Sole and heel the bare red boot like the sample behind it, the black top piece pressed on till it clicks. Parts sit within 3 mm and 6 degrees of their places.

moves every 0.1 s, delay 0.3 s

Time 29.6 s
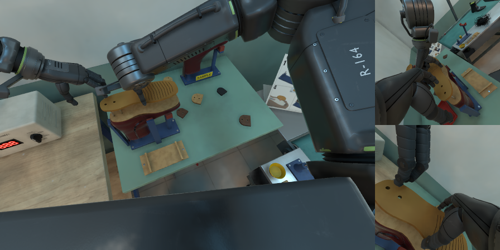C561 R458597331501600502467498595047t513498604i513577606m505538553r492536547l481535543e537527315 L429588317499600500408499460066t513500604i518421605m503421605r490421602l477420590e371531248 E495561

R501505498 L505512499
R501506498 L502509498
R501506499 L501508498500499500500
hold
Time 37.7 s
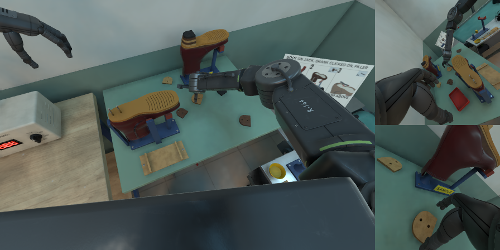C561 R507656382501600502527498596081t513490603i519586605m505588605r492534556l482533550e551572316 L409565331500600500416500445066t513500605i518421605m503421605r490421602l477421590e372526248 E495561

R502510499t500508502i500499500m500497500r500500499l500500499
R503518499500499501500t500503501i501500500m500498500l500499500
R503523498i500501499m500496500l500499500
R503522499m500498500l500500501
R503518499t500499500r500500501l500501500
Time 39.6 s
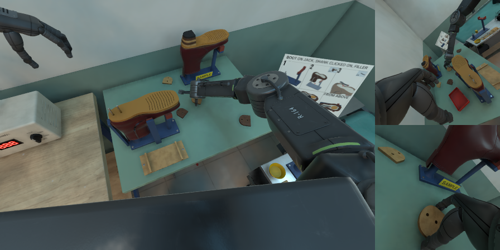C561 R508665382500600502526498597073t512497604i520582607m506583605r492534556l482533550e547579314 L409565331500600500416500445066t513500605i518421605m503421605r490421602l477421590e372526248 E495561

Rt500503500i500494500m500495500
Rt500501500i500498500m499500500
Rt500509501i500497501m500498500r500500499
Rt501517500i500494501m500495500r500500497l500500498
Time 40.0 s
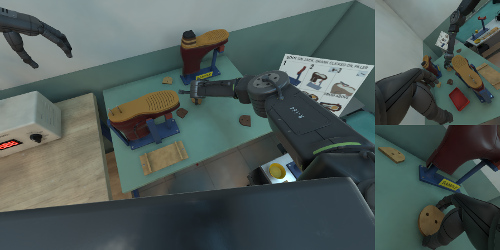C561 R508665382500600501526499597064t513501604i520577605m506578605r492534556l482533550e548579314 L409565331500600500416500445066t513500605i518421605m503421605r490421602l477421590e372526248 E495561

Rt501523499i499490500m500491499
Rt501521499i499490500m500490499l501500498
R501495499r500500498l501501498
R501485499r500500498
R500470499500499500500r500500498l500500498e511478507
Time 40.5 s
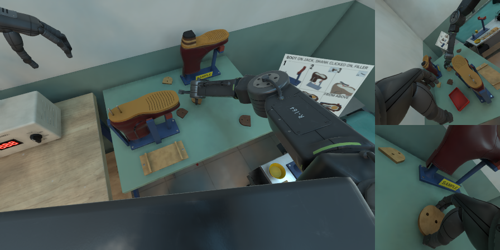C561 R508665382500600501526499597062t513503604i520578605m506578605r492534553l482533548e548579314 L409565331500600500416500445066t513500605i518421605m503421605r490421602l477421590e372526248 E495561

R498452498r500500498l500500498e516466510
R494439496500498500500e517458511
R487430493499496500500r500500498l500500498
R479426489499494500500
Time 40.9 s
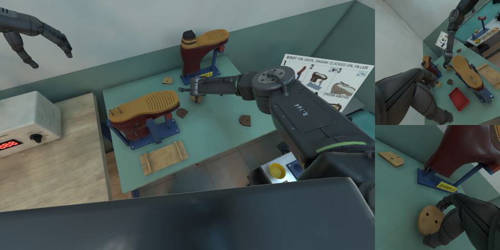C561 R508660382500600502525498597062t512503604i520577605m506578605r492534551l482534546e550576315 L409565331500600500416500445066t513500605i518421605m503421605r490421602l477421590e372526248 E495561

R472426486499492500500
R466429481499490500500r499501499l500501499e500459504
R461432477499489500500e495460502
R458435472499488500500e492463501
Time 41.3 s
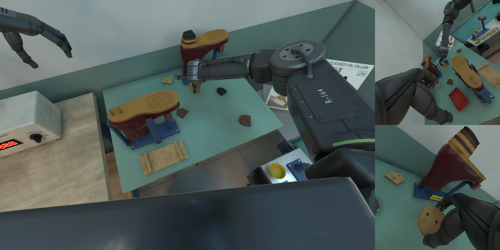C561 R503638380500600502521498598062t512503604i520577605m506578605r492533549l482534544e555562318 L409565331500600500416500445066t513500605i518421605m503421605r490421602l477421590e372526248 E495561

R457438468500487500500e489464500
R457441463500486500500r500501499e488467499
R457444459499485500500e486468498
R456448454499484500500e482460495
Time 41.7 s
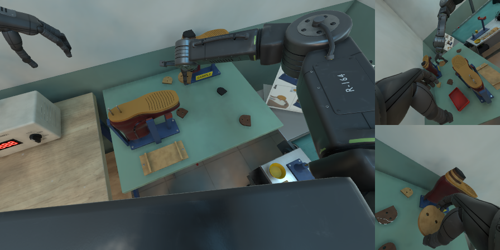C561 R491617373500600501510499600062t512503604i520577605m506578605r491534548l482535543e555549319 L409565331500600500416500445066t513500605i518421605m503421605r490421602l477421590e372526248 E495561

R455452450499484500500e479459493
R453459446500483500500e476466493
R452468443500483500500e473476494
R450478442499483500500e468486495
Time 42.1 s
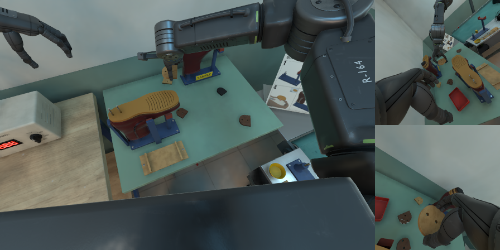C561 R477600360499600501493498600062t512503604i520577605m506578605r491535548l482535543e552538318 L409565331500600500416500445066t513500605i518421605m503421605r490421602l477421590e372526248 E495561

R448489442499483500500e463492495
R450498446499485501500e461498495
R457504452500487501500e464504496
R466506462500490501500e471511498
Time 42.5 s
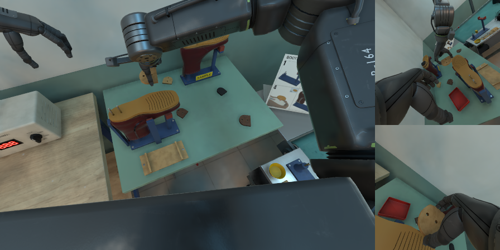C561 R461590343499600502475498597062t512503604i520577605m506578605r491535548l482535543e544529316 L409565331500600500416500445066t513500605i518421605m503421605r490421602l477421590e372526248 E495561

R477506473500493501500e481517501
R486503483500495501500e489516502
Re494509501
R498500495
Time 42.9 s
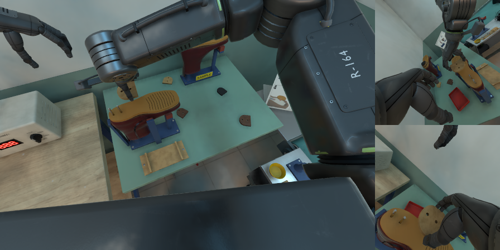C561 R448591328499600501462499593062t512503604i520577605m506578605r491535548l482535543e533529315 L409565331500600500416500445066t513500605i518421605m503421605r490421602l477421590e373526248 E495561

hold
hold
hold
hold
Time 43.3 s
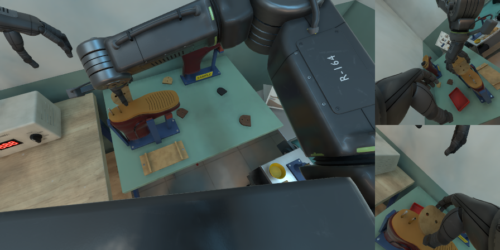C561 R445592325498600501459498591062t512503604i520577605m506578605r491535548l482535543e530532315 L409565331500600500416500445066t513500605i518421605m503421605r490421602l477421590e372526248 E495561

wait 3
R493503493e490511500
R484507488e481518499
R479510484e477521498
R480510485500500500500
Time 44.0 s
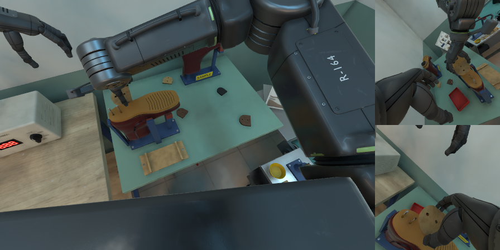C561 R445592325498600501459498591062t512503604i520577605m506578605r491535548l482535543e530532315 L409565331500600500416500445066t513500605i518421605m503421605r490421602l477421590e372526248 E495561

R486511489
R494512493
R499513496
R501512498
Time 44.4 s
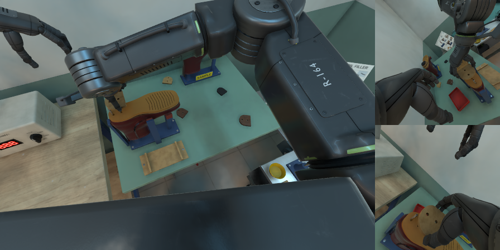C561 R440595322499600501459499591062t512503604i520577605m506578605r491535548l482535543e524537314 L409565331500600500416500445066t513500605i518421605m503421605r490421602l477421590e373526248 E495561

R501509499
R501505499
hold
hold
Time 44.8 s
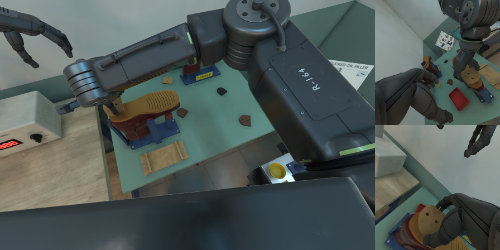C561 R438599320499600501459499591062t513503605i520577605m506578605r491535548l482535543e521541314 L409565331500600500416500445066t513500605i518421605m503421605r490421602l477421590e373526248 E495561

hold
hold
hold
R502505499e499511501
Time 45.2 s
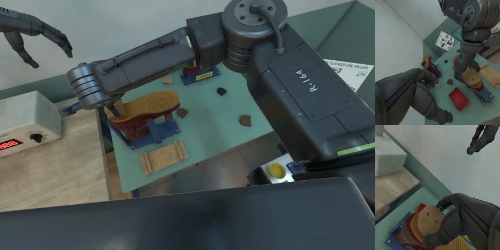C561 R438600320499600501459499591062t513503605i520577605m506578605r491535548l482535543e521541314 L409565331500600500416500445066t513500605i518421605m503421605r490421602l477421590e373526248 E495561

R502512499e500520502
R502517499
R501518499t500515500i500492501m499493500r500501499
R501514499t500505500i500497500m500498500r500501500
R502510499t500499500i500501500m500501500r500499500
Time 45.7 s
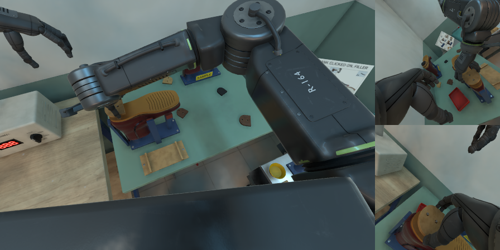C561 R438602320499600501459499591062t513503605i520577605m506578605r491535548l482535543e522543315 L409565331500600500416500445066t513500605i518421605m503421605r490421602l477421590e373526248 E495561

Rt500499500i500501500m500501500r500499500
Rt500498500i500502500m500502500
Rt500498500i500502500m500502500
Rt500494500i500505500m500505500r500500501l500500501
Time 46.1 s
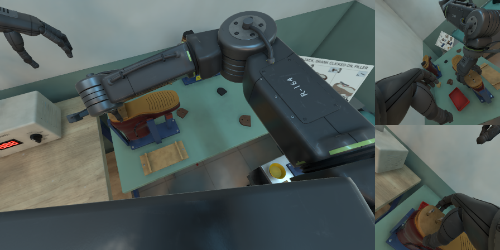C561 R438607320499600501459499591065t513501604i520579605m506579605r492535548l482535543e521548315 L409565331500600500416500445066t513500605i518421605m503421605r490421602l477421590e373526248 E495561

Rt500493500i500506500m500506500r500500503l500499503
Rr500499503
Rr500499505l501498503
R501498499t500498500i500501500m500502500l501499503
